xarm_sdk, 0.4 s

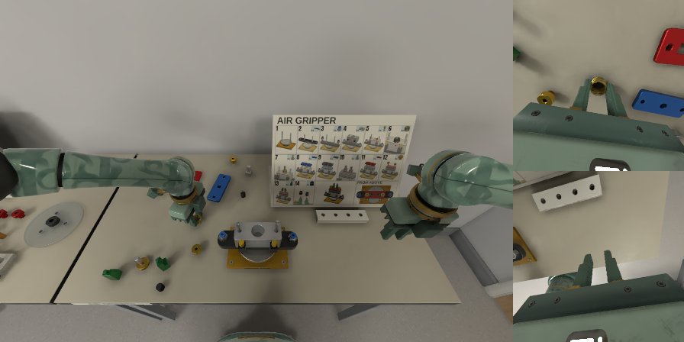R 339 -321 142, 0 0 -100, 1 -100 0, 23. L 446 190 24, 0 0 -100, 96 -26 0, 28. Base. Head 0 48. Camera 131 0 593, 67 0 -74, 0 -100 0
right.set_servo_cartesian([338.5, -321.2, 141.8, 180.0, -0.1, 0.4])
right.set_gripper_position(174)
left.set_servo_cartesian([446.2, 190.4, 24.3, 179.7, -0.1, 74.8])
left.set_gripper_position(216)
base.move(0.0, 0.0, 0.0)
head.move(0.0, 48.0)

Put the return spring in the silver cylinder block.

right.set_servo_cartesian([338.5, -321.2, 141.9, 180.0, -0.1, 0.4])
left.set_servo_cartesian([427.4, 180.3, 69.8, 179.6, 0.0, 74.8])
left.set_gripper_position(141)
base.move(0.0, -0.2, 0.0)
